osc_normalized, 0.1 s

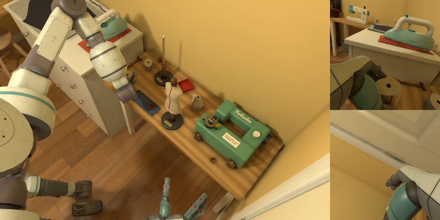R 641 -81 1022, 50 86 12, 86 -50 1, 119, tips 21 -14 152, 30 130 154, 6 130 155. L 424 623 823, 37 60 -71, 85 -53 0, 53, tips 21 -21 153, 33 -93 154, 9 -94 154. Base. Camera 544 -291 1930, 6 52 -85, 99 -10 0

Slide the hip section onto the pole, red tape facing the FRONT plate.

[0.000, 0.000, 0.000, 0.000, 0.000, 0.000, -1.00, 0.000, 0.000, 0.000, 0.000, 0.000, 0.000, 0.000, 0.000, 0.000, 0.007, 0.006, 0.015, -0.001, 0.001, -0.014, 0.36, 0.000, 0.000, 0.000, 0.000, 0.000, 0.000, 0.000, 0.000, 0.000, 0.000, 0.000, 0.000]
